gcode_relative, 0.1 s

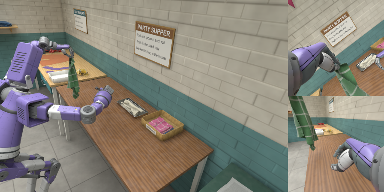R 566 -211 196, -17 57 -81, 85 50 17, 26, tips 15 26 124, 21 67 126, 4 68 125, -13 68 122. L 561 43 497, 42 -26 -87, -73 46 -50, 0, tips 14 -38 124, 22 -48 125, 3 -48 126, -12 -47 121. Base. Camera -403 -1204 937, 78 43 -46, 51 -86 7

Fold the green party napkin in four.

T1 G91 G1 X0.0 Y0.0 Z0.0 A0.0 B0.0 C0.0 S26.6
M100 (base) -2.1 -17.7 0.6
